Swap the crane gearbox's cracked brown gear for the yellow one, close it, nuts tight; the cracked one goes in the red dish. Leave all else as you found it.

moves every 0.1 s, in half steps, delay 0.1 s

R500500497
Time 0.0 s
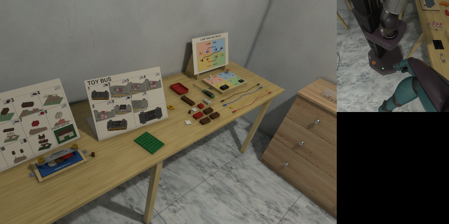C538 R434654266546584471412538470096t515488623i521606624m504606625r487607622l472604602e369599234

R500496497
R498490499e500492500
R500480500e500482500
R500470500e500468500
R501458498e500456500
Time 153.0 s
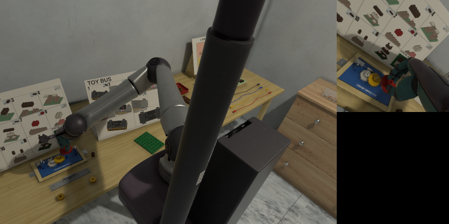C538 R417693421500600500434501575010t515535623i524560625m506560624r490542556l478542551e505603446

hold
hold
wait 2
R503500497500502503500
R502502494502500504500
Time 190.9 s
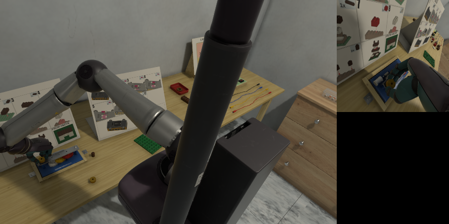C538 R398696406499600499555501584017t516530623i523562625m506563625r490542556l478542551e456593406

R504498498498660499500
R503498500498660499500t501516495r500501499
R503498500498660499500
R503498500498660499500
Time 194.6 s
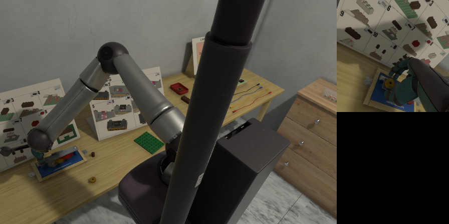C538 R398696406501600499437501578037t515521624i524573625m506572625r490540566l478539559e470581419

R506498502499342504500
R505498504499342504500
R503498505497342503500
R503496505497342503500e461510474
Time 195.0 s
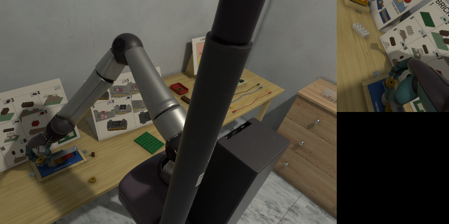C538 R398696405500600500400500504037t515521624i524573625m506572625r490540566l478539559e479575423

R503496505499342502500
R503496505499342502500
R502496504499342502500
R502496504500342500500
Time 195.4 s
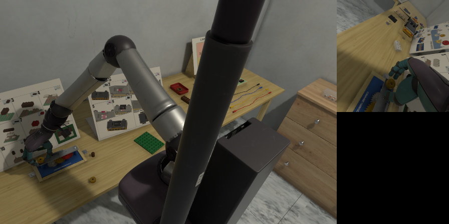C538 R398696405499600499431499428037t515521624i524573625m506572625r490540566l478539559e473578420

R500496503500342500500
R500498503500342500500
R499500502500342500500
R497500500500368500500
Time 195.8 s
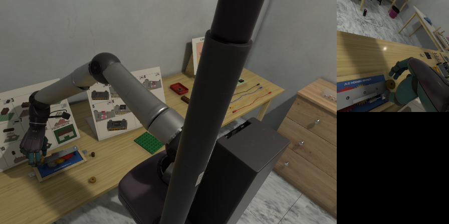C538 R398696406499600499509499400037t515521624i524573625m506572625r490540566l478539559e462593415

R497500500501412498500
hold
R500498500
R501498498500496500500
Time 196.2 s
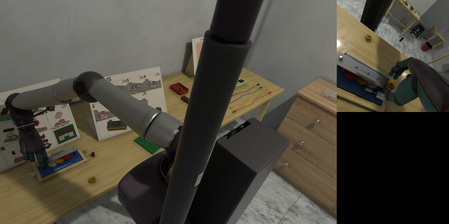C538 R398696406500600499562499421037t515521624i524573625m506572625r490540566l478539559e453604406

hold
hold
Rt500511500i500489500m500489500
R500500500t501505500i499498500m500498500
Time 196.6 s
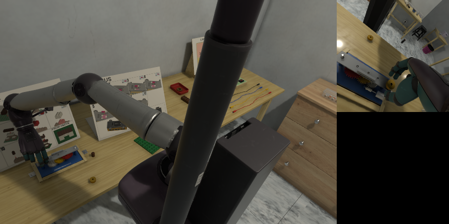C538 R398696406500600499563499423036t515521624i524572625m506572625r490540566l478539559e453604405

R500500500500502500500t500503500i499497500m500497500
Rt500500499i500498500m500498500
R501498498500504500500t500508498i500494499m500494499r500500499
Rt501515496i499491498m500492497r500500497l501500497
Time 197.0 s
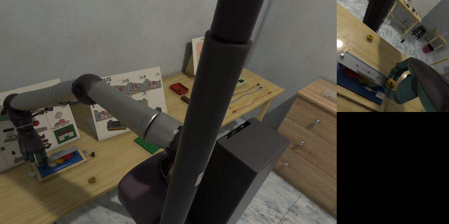C538 R398696406500600499563499422024t515527624i524566625m506566625r490540566l478539559e453605405

R504498498502508501500t500498501i500499500m500499500r500500501l501500500
R504496498500512500500t501504499i500497499m500497499r499500500
R503496500500526500500t502512497i499494498m500494498r500501498l500501499e509484508
R503496500500542500500t502518495i499492498m500492497r500500497l500500497
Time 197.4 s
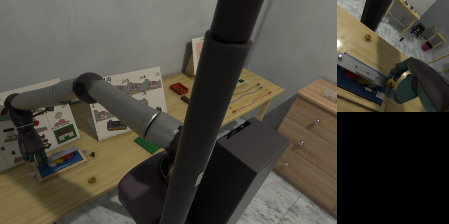C538 R398696406500600499559499420020t515529624i524563625m506564625r490540565l479539559e453604406

R504498501500576500500t502518495r500500497l501500497
R506496500500610500500t502518495i499491498m499491497r500500497l501500498
R507496501500636500500t502518494i498490497l501501498
R506496502498648499500t503518494r500500497l500500498
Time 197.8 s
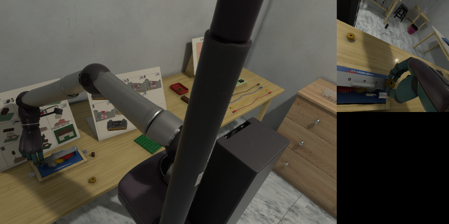C538 R398696406500600500523500403017t514530624i524563625m506563625r490541561l479540555e457598411

R506498502498652499500i498491497l500500498
R506498502498652499500r500501497l500500498e572410534
R506498502500654500500
R507498501500654500500
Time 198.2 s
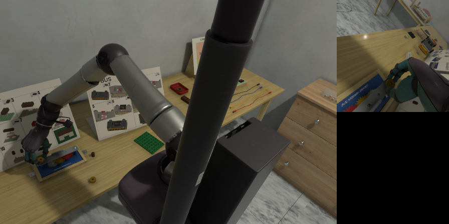C538 R398696406500600499447499415017t515530624i524563625m506562625r490541558l479540553e469584419

R507498501500654500500r499501499l500501499
R507498501501654498500
R508498499500652497500
R508498499500652497500r500501499l500501499e510532525
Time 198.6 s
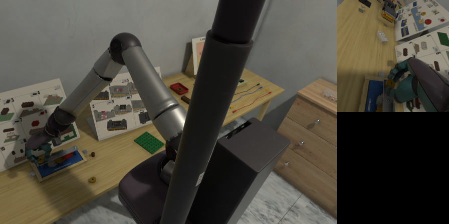C538 R397696406499600499402499481017t515530624i524563625m506562625r490542557l478541552e477575422

R508498497500652497500
R507498498501652498500e450540478
R504498495503652497500
R504498495503652497500
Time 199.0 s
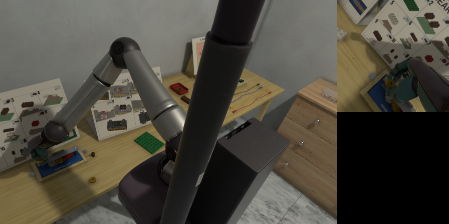C538 R398696406500600498418501558017t515530624i524563625m506562625r490543556l478542551e477580424

R502498494501652496500e415554439
R502498494500652497500
R502498494500652497500
R502498494500654497500
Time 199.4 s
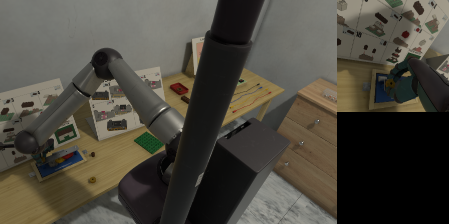C538 R398696406499600498485501599017t515530624i524563625m506562625r490543556l478542551e465587416

R501498496500654497500
R501498496500652497500
R500498497500652497500
R500498497500652497500
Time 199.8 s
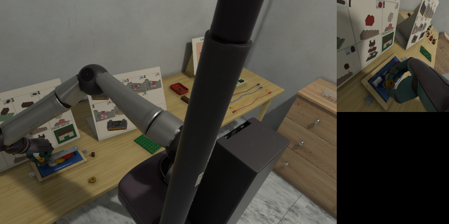C538 R398696406499600499562501578017t515530624i524563625m506562625r490543556l478542551e456598408

R501498498498652496500
R503498500497650497500
R504498501498650499500
R503496500498650499500
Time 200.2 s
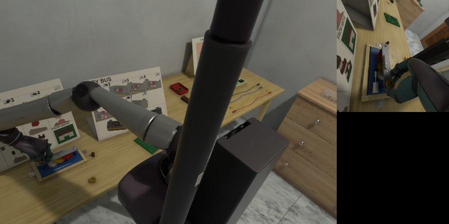C538 R397696405500600499600500509017t515530624i524563625m506562625r490543556l478542551e452611404

R503496500500652497500
R503494500498652499500t500515496i499492498m501494498
R503496500498652499500t500512496i499493498m501495498
R504498501498644499500t500513496
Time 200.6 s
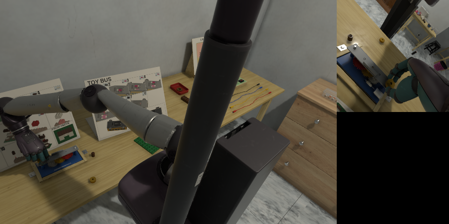C538 R397697406500600500576500435018t515530624i524563625m506562625r490543556l478542551e456618411

R503498500498608499500t502516495i498492497m499493497
R503498500498564499500t502518494i498491497m499492497
Rt503518494m499491497
hold
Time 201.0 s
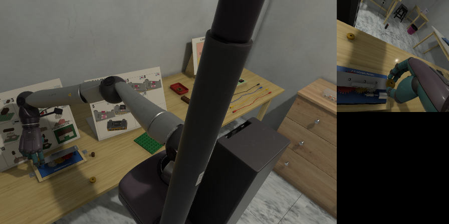C538 R398697406501600499530499405017t514530624i524562625m506563625r490543556l478542551e468616425

hold
hold
R503494500t502514496i499493498m500494498
R503492500499492502500t501505499i500498499m500498499
R503492500500468503500t500499500i500501500m500501500
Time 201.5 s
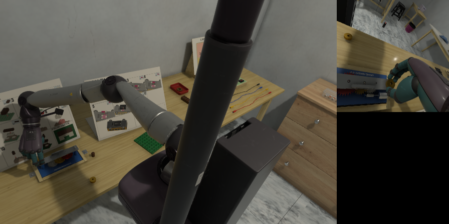C538 R398697406500600499528499404017t514530624i524562625m506562625r490543556l478542551e469616426

R501492498500438503500t500497500i500503500m500503500
R503494497502404501500t499495500i500505500m500505500
R503496500502376501500t500491500i499509500m500510500r500500503l500498504
R503498500502358501500t500494500m500508500r500499504l500499503
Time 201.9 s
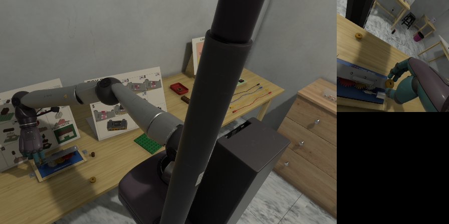C538 R397696406499600499551499414024t514527624i524566625m506566625r490543556l478542551e464617421

R506498500500350500500t501497500i500504500m500504500r500498507l501498506
R506498500501348498500l501499504
R506498500503346500500r500500503l500500503
R506498500503346500500r500500502l500500502
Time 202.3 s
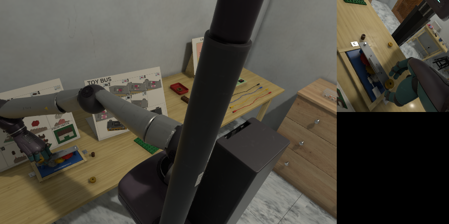C538 R398696405499600498598501482037t515521624i524573625m506573626r490541563l479539557e453614406

R504498498503344500500r500500502
R504498498503344500500
R504498498502346501500l501500501
R504498498502346501500r500499501
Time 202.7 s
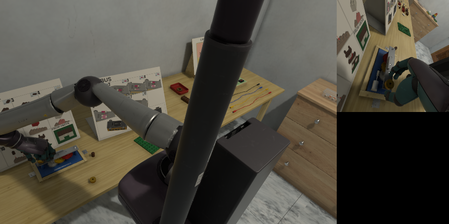C538 R398696405499600499586501552037t515521624i524573625m506573626r490541565l478539559e453606407

R505498497502346501500
R505498497502346501500
R507498495502346501500
R505498497500348500500
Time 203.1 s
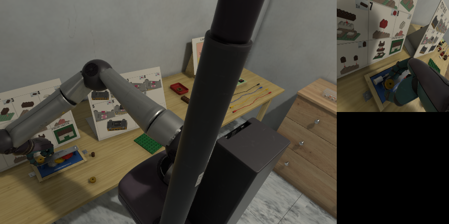C538 R398696406500600499520501598037t515521624i524573625m506573626r490540566l479539559e459593412

R507498498500348500500
R506496500499346502500
R507496501500346503500
R507496501499346504500e581466553
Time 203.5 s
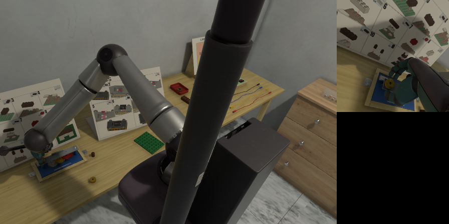C538 R398696405501600499443501582037t515521624i524573625m506573626r490540566l479539559e470583420

R507498501499348504500
R506498502497350503500
R502496504499350504500
R500494506499350504500
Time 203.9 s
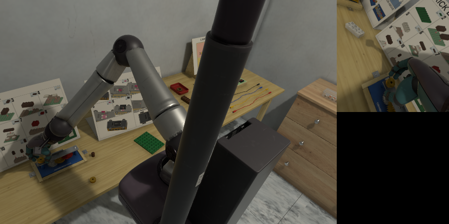C538 R398696405501600500401501514037t515521624i524573625m506573626r490540566l479539559e479577425

R500494506499350504500e451514465
R503496505499348502500
R503496505500348500500
R502496504500346500500
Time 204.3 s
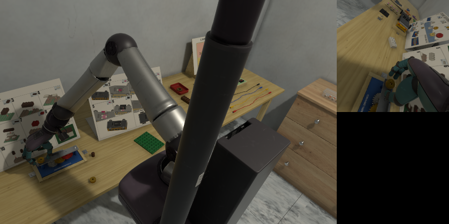C538 R398696405499600500421499439037t515521624i524573625m506573626r490540566l479539559e473576419

R500496503500348500500
R500498503500348500500
R499498502500348500500e416610435
R499500502501348498500
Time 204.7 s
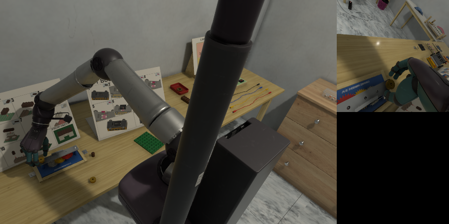C538 R398696405499600499491499400037t515521624i524573625m506573626r490540566l479539559e464589416

R497500500501352498500
R497500497501388498500
hold
R498498499500472500500
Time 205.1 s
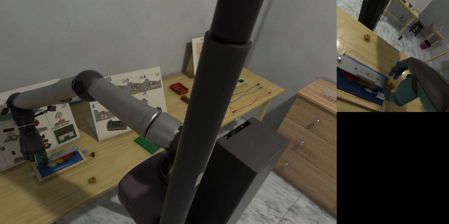C538 R398696406500600499564499423037t515521624i524573625m506573626r490540566l479539559e452603404

hold
hold
hold
R501500498t500504500i500496500m501495500
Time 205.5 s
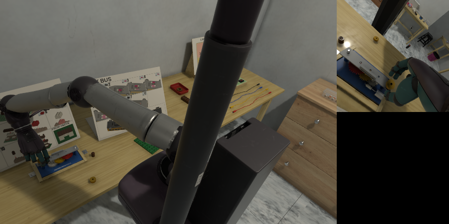C538 R398696406500600499573499431037t515521624i524573625m506573626r490540566l479539559e451605401

Rt500503500m501497499
Rt500506500i499497500m500497499r500500499l500500499
R504500498500502500500t500503500i500496500m500495500r500501500l500500501
Rt500503500i500496500m500496500
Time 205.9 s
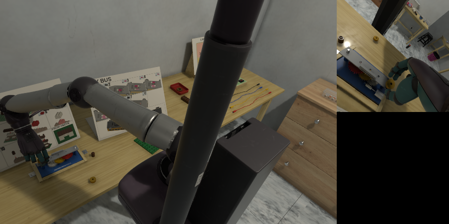C538 R398696406500600499573499431029t515525624i524569625m507569625r490540566l479539559e450606401

R504498498500504500500t500503500i500496500m500496500r500500501l500500501
R503498500500508500500i500495500m500496500
R503498500500512500500t500504499i500498499m500498499r500500499l500500499
R503498500500526500500t501511497i499496498m500496498r500500497l500500497
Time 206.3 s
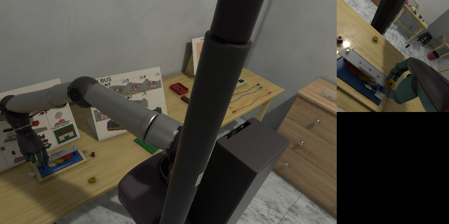C538 R398697406500600499571499430022t515527624i524564625m506564625r490540566l479539560e451605402

R503498500500540500500t501512497m500496498l501500497
R503496500500566500500i499497499r500500497
R504496498500586500500t502512497i499495499m499494498r500500497l501501497
R504496498500602500500m499493498r500500497
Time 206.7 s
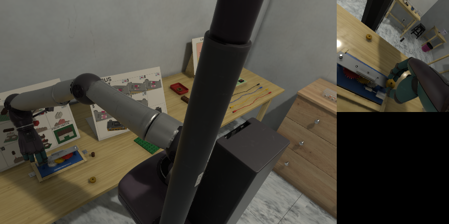C538 R398697406500600499557499418018t515530624i523562624m507564624r490540563l479539557e453603405

R503496500500610500500t502514496i499494499r500500497l500500498
R503496500500612500500t502515496m500493498r500500497l500500498
R504496501498612499500t502517495i499493498m500492497l500500498
R504498501499612502500r500501497l500501498e555426532
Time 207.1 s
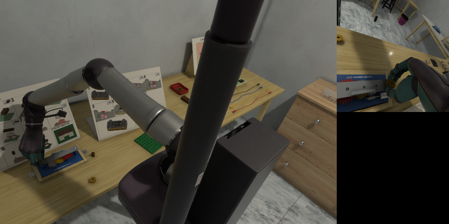C538 R398697406500600500506500400018t515530624i523562625m506563625r490540560l479540554e460593413

R504498501500612500500t502518494i499491497m499490496l500501498
R504498501500614500500
R504498501500614500500r499501499l500501499
R506498502500614500500
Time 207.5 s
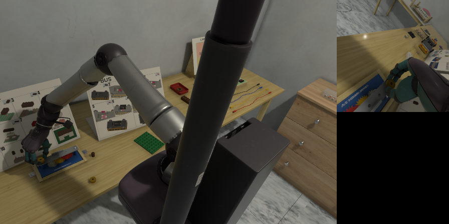C538 R398697405500600499449499414017t515530624i523561624m506563625r490541557l478541552e468582418

R506498502500612500500
R506498502501612498500i499492498r500502499
R506498502501612498500
R504498501501612498500
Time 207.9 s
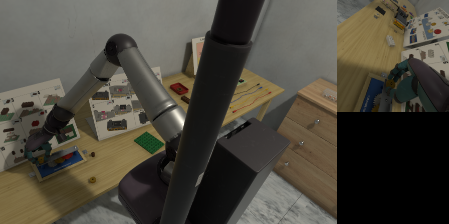C538 R398697405500600498409499459017t515530624i523561625m505563625r490542556l478542551e475575420

R506498500501612498500e530540548
R506498500501612498500
R504498498501612498500
R501498498501612498500e462536488
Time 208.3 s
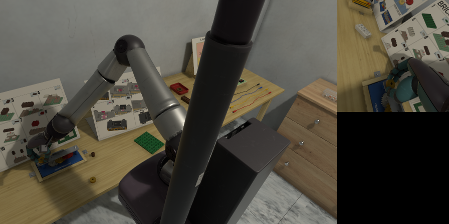C538 R398697406500600499402500517017t515530624i524561625m505563625r490543556l478542551e480579426

R503498497501612498500
R503498497501612498500
R503498497501612498500
R503498497501612498500e435540453
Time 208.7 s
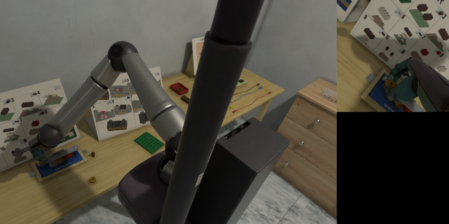C538 R398697406500600498428501570017t515530624i524561625m506563625r490543556l478542551e474584424

R503498497501612498500t501518495
R503498497501612498500
R503500497500612497500
R503500497500612497500
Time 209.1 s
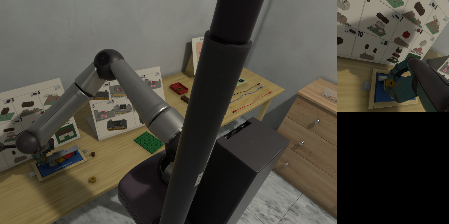C538 R398697406499600499480501598017t515530624i524561625m506563625r490543556l478542551e465589417

R503500497500612497500
R501500498500612497500
R500498497500612497500t500517494m500491497
R500498497498612499500
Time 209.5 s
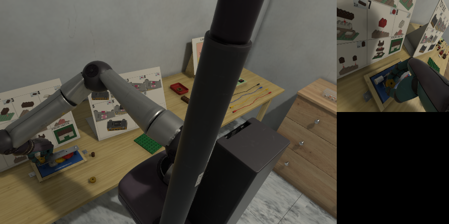C538 R398697406500600499539501592017t515530624i524561625m506563625r490543556l478542551e457597411

R503498497498612499500
R503500497498612499500
R501500498498612499500
R501500498498612499500
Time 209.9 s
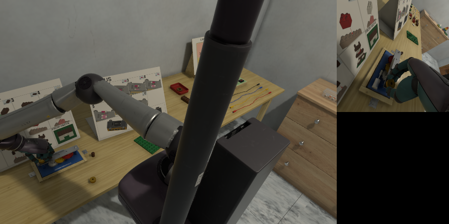C538 R398697406500600499584501554017t514531624i524561625m506564625r490543556l478542551e453607407

R501500498500612500500
R503500500500612500500
R503498500500612500500
R503498500498612499500
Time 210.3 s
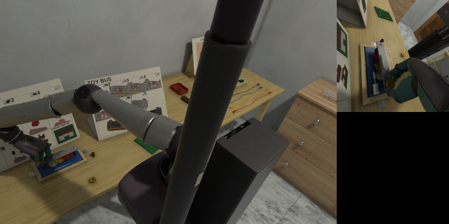C538 R397697405500600499600500497017t514530624i524561625m506563625r490543556l478542551e452615405

R503498500498610499500
R503498500498604499500
R503498500498594499500
R501498498500580500500t503518495i498491497m500489496
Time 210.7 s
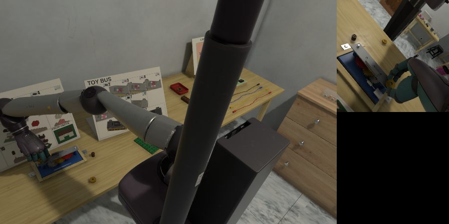C538 R398697406500600499582500442017t514530624i524561625m506563625r490543556l478542551e456619411

R501498498500566500500
R501498498500546500500
hold
Rt505516495i499494498m499491496
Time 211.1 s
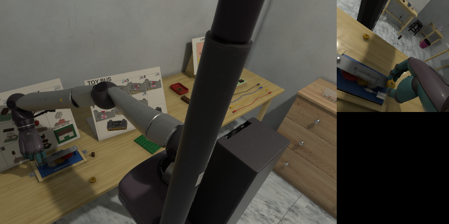C538 R398697406500600499554499416017t512530624i523560625m507563625r490543556l478542551e463619420

Rt506515496i499495498m499492497
Rt506513496i499496498
hold
Rt504510498i499497499m500494498
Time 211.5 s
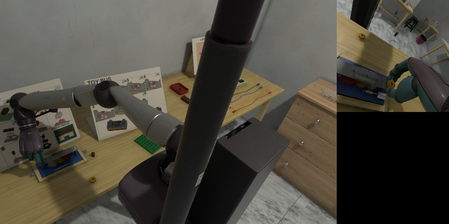C538 R398697405501600499549499413017t513529624i524560624m507563625r490543556l478542551e464619421

Rt501503500i500499500m500498500
Rt500499500i500501500m500501500
Rt500497500i500503500m500503500
Rt500496500i500505500m500505500
